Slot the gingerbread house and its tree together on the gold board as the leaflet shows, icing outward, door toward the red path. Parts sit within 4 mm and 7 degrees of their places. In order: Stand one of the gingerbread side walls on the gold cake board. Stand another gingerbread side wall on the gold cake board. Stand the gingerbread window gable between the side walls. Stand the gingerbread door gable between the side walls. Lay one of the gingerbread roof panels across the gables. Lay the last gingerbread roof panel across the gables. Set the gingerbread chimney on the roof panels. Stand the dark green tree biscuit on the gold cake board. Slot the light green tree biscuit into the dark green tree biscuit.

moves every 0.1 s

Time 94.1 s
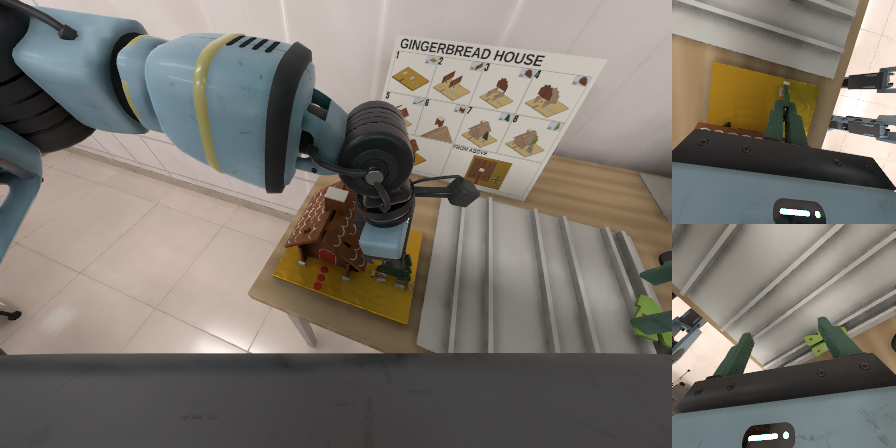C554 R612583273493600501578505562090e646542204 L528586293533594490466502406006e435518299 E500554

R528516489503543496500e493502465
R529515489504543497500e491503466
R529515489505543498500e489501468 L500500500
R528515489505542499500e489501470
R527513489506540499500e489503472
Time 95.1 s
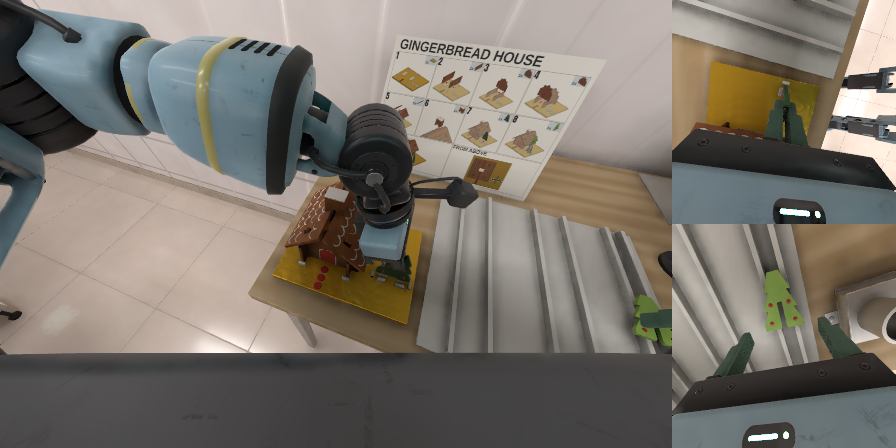C554 R634595265507599515590500457090e638545180 L528586293533594490466502406006e435518300 E500554

hold
hold
R500507501 L500504500
R500514501501499500500 L500507500
R499519500 L500509500499501500500
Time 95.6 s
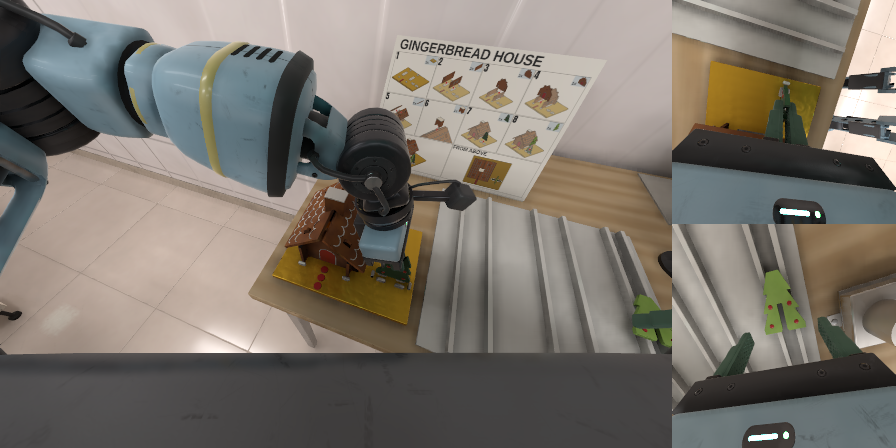C554 R633599265507598516591500458090e637544180 L528588293533594490466502406006e435519300 E500554

R499519499 L500509500
R500517500 L500509500
R501514500e500502501 L500508500
R500508500e500503502 L500505500
R500503500e500501501
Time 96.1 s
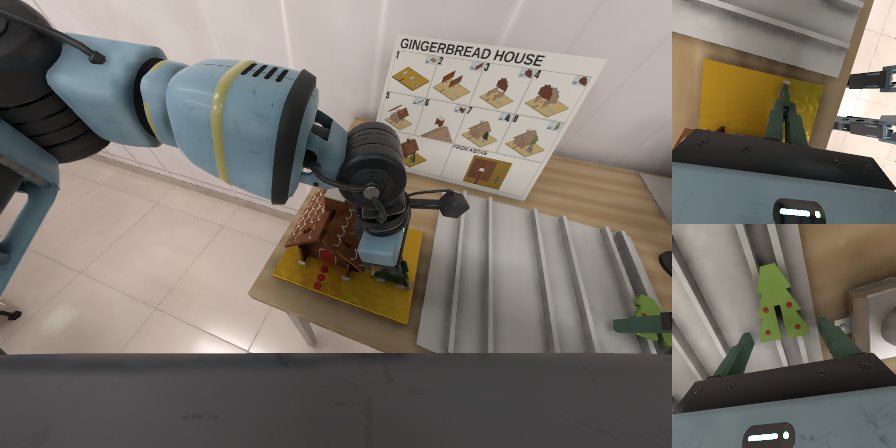C554 R633606265507598516591500458090e637545180 L528592293532594489465501406006e436521301 E500554

Re500500501
hold
hold
R500500500500500500460
R500500500500500500460
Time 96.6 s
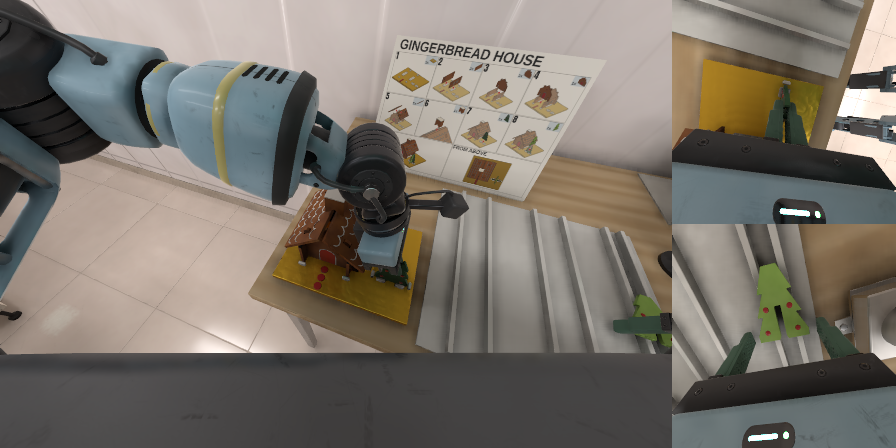C554 R633606265507598516591500458079e637545180 L528592293532594489465501406006e436521301 E500554

R500500500500500500460
R500500500500500500460
R500500500500500500490
R500500500500500500490
R500500500500500500490
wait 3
L500500500500500500523
hold
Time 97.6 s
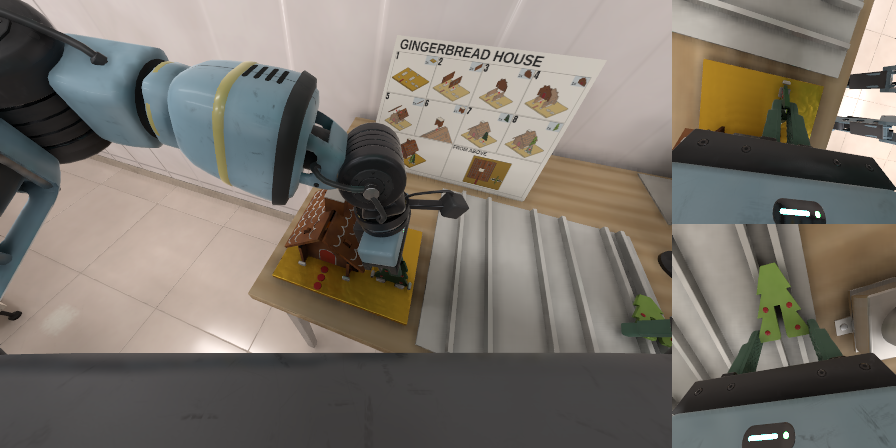C554 R633606265507598516591500458063e637545180 L528592293532594489465501406017e436521301 E500554

hold
hold
R500497500 L498497501
R500492500 L496490502
R500483500 L494481503500499500500
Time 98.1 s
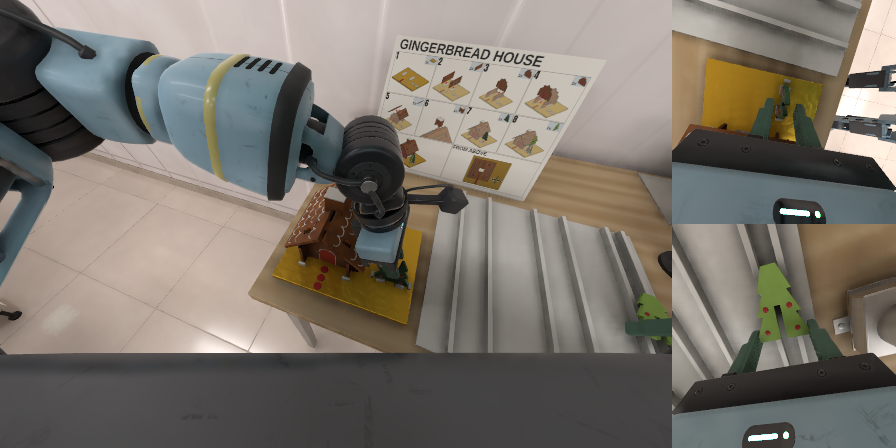C554 R633604265507598516591500458063e637545180 L527589294532594489465501406029e435520300 E500554

R500474500 L492474504498498500500
R495470503500498501500e502502504 L494475506494494500500
R488471508501494502500e504504509 L499480510488489500500
R477475517502488504500e508502516 L505484513482483500500
R465481527503482507500e512501527 L508485517478478500500
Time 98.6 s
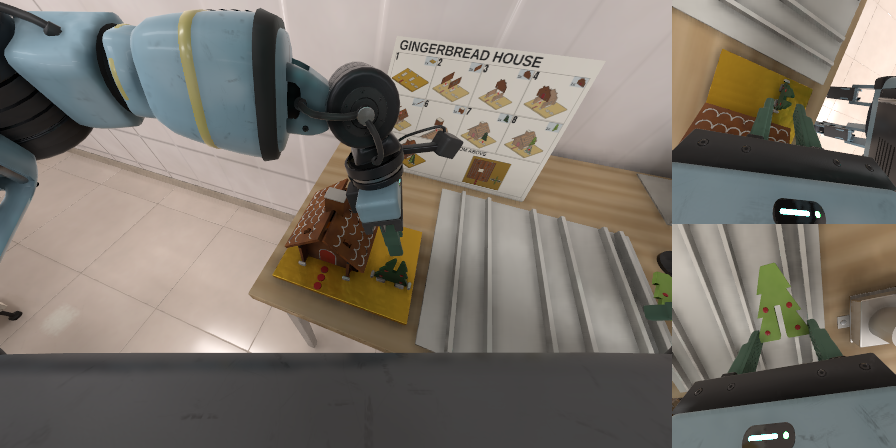C554 R626589270501598519595505469063e639545183 L526578299536590477485481403029e431520300 E500554

R456483533504478509500e514499536 L509483519476476500500
R452484535505476510500e514499541 L509482519475475500500
R451484535505475510500e512497544 L509482519474475500503
R451484536505475510500e510493549 L510482520474475499500
R451485535505475510500e507493550 L510483520474475499500
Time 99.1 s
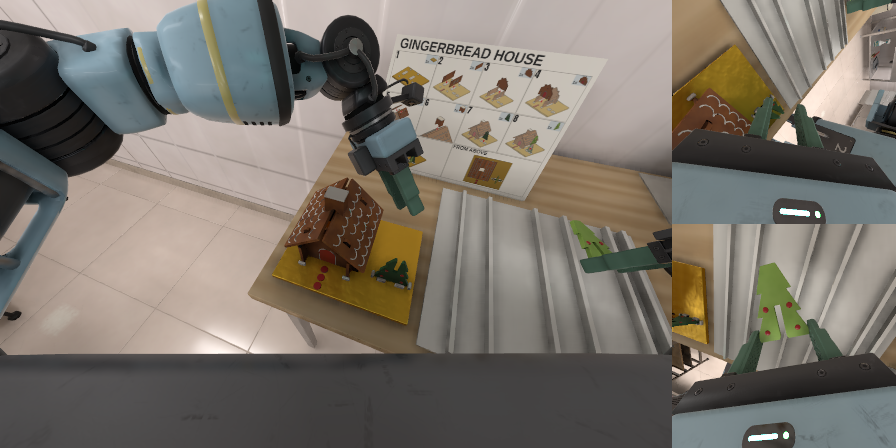C554 R601580289474594521596523515063e646543205 L531567309552574457526438426032e432526301 E500554

R451484535506475510500 L510481521475475500500
R450484534505475511500 L510482521475475500503
R450484534505475511500 L511481522475475499500
R452484533505475510500 L511483522475475499500
R453484532506476510500e489490555 L513485521476476500500
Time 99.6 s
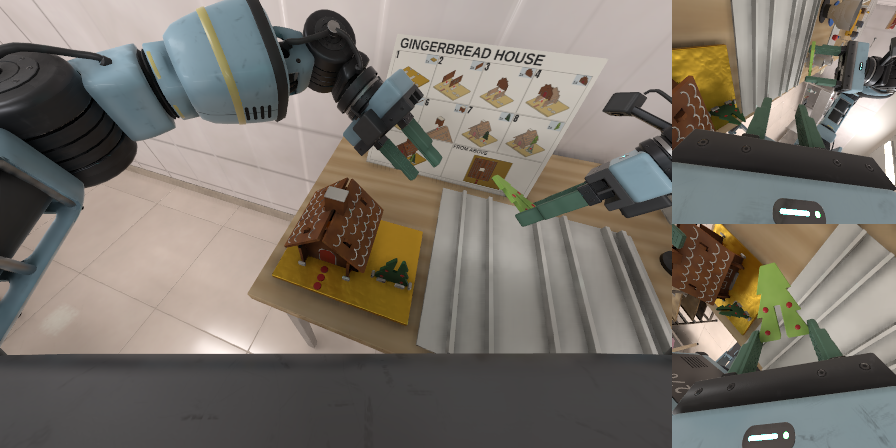C554 R575572307449585511573536558063e646538235 L537558320573552456548415480035e433530302 E500554

R459485528505479509500 L516489516479479500500
R468488522504484507500 L519495509484484500500
R480494513502490504500 L517500503490490500500
R491497506501495502500 L512502499496495500500
R498499502 L507502498
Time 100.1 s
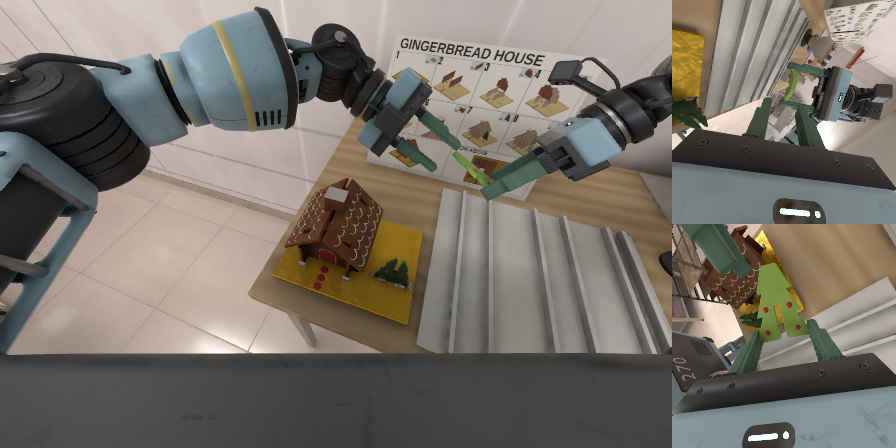C554 R563568315440580502555539574063e640536252 L545556324582544462550414509035e435532302 E500554

hold
hold
hold
L508501498499500499500
L516503495499500498494
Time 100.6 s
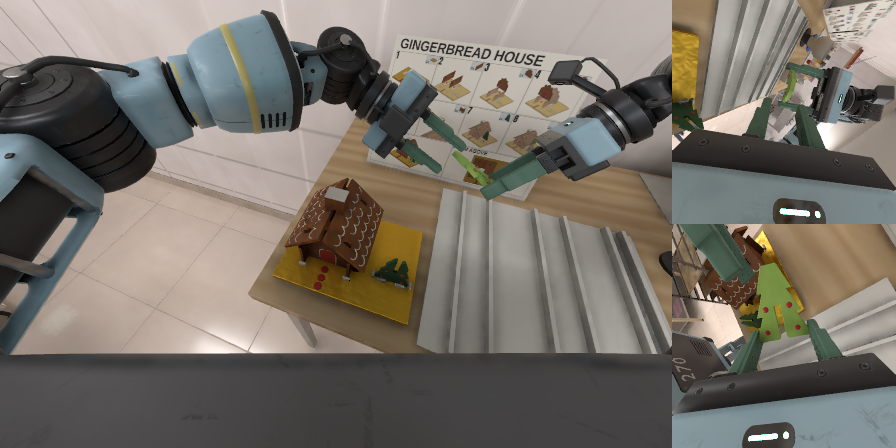C554 R563568315440580503555539574063e640536252 L548557323582542462549413509032e437533302 E500554

L521506493
L521507492
L514506494
L506504498500499500472
hold
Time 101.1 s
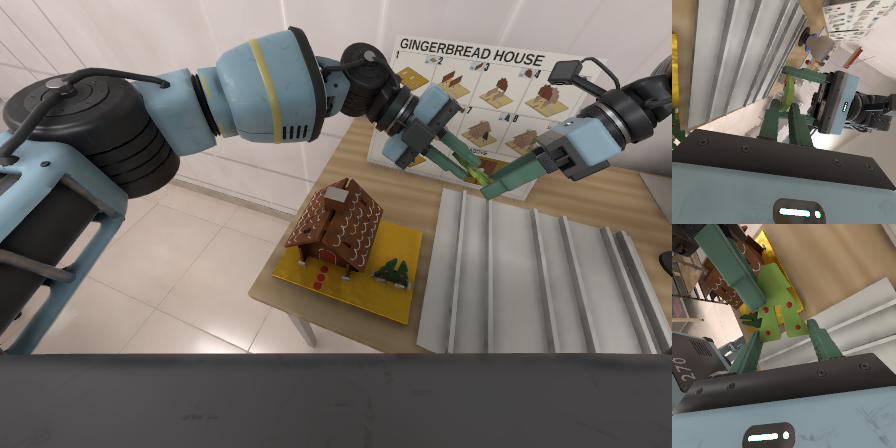C554 R563568315440580503555539574063e640536252 L555560321583542463548413510007e443535303 E500554

L500500500
hold
R500500500500500500521
hold
R500500500
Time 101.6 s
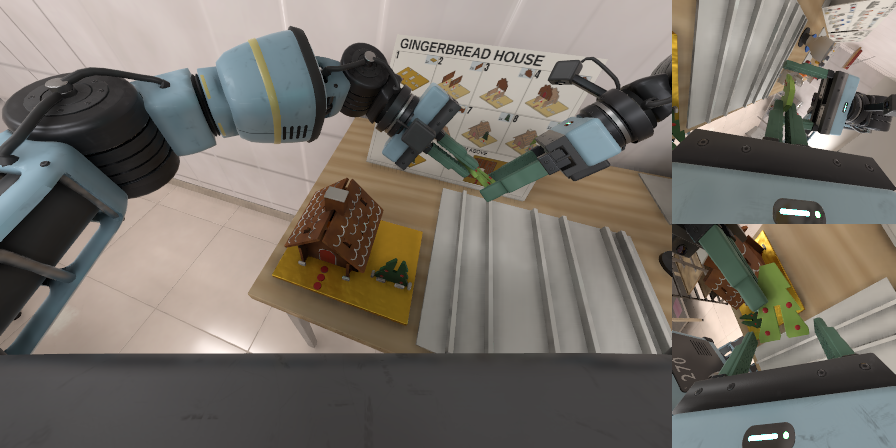C554 R563568315440580503555539574080e640536252 L555559321583542463548413510006e442535303 E500554

hold
R501499500
R505494500
R508489499
R506491499 Le501505501
